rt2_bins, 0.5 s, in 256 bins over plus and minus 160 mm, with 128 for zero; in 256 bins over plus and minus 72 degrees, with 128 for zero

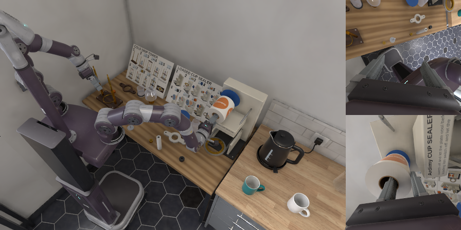R 442 -630 308, 98 -21 4, 4 0 -100, 38. L 280 45 437, 6 -43 -90, -62 -73 30, 94. Base. Camera -413 -777 1352, 57 28 -77, 44 -90 -1

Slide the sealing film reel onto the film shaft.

0 132 127 128 127 128 127 188 128 128 128 128 128 128 0 128 128 128
